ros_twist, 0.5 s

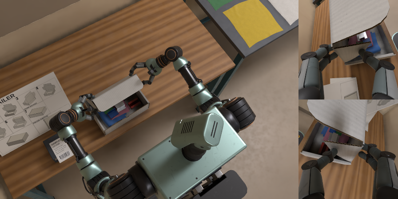R 541 -132 1004, 21 73 -65, 84 20 50, 49, tips 0 -34 146, 12 32 147, -12 32 147. L 540 122 1003, 22 -73 -65, -85 19 -49, 48, tips 0 33 145, 12 -33 147, -12 -32 147. Base. Camera -25 294 2476, 27 -26 -93, -57 -82 6

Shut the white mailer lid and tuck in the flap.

right_twist: {linear: {x: -0.003, y: 0.000, z: -0.004}, angular: {x: 0.02, y: -0.02, z: 0.00}}
right_gripper: {position: 0.048}
right_thumb: {thumb_x: 0.000, thumb_y: 0.002, thumb_z: 0.000}
right_index: {index_x: 0.000, index_y: 0.000, index_z: 0.000}
right_middle: {middle_x: 0.000, middle_y: 0.000, middle_z: 0.000}
left_twist: {linear: {x: -0.004, y: 0.000, z: -0.005}, angular: {x: -0.01, y: -0.03, z: -0.01}}
left_gripper: {position: 0.045}
left_thumb: {thumb_x: 0.000, thumb_y: -0.002, thumb_z: 0.000}
left_index: {index_x: 0.000, index_y: 0.005, index_z: -0.001}
left_middle: {middle_x: 0.000, middle_y: 0.000, middle_z: 0.000}
cmd_vel: {linear: {x: 0.000, y: 0.000}, angular: {z: 0.000}}
